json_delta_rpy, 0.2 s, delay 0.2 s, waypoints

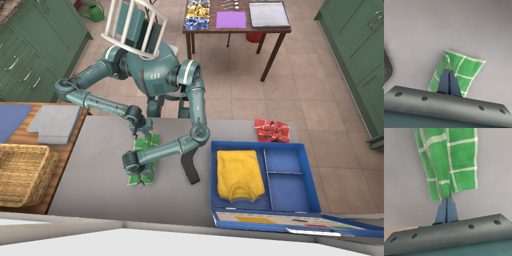R 333 37 860, 1 0 -100, 40 -92 0, 2. L 537 127 859, 1 -1 -100, 41 -91 1, 2. Base. Camera 638 452 1725, -42 -18 -89, -31 95 -5

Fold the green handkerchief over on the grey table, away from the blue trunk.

{"right": {"position": {"x": 16.4, "y": -33.7, "z": -17.7}, "rotation": {"roll": 0.2, "pitch": 0.2, "yaw": -4.0}, "grip": 0.02}, "left": {"position": {"x": 15.1, "y": -29.3, "z": -16.7}, "rotation": {"roll": -0.1, "pitch": -0.2, "yaw": -0.8}, "grip": 0.00}, "base": {"forward": -0.3, "left": 1.0, "turn_left": 0.0}}
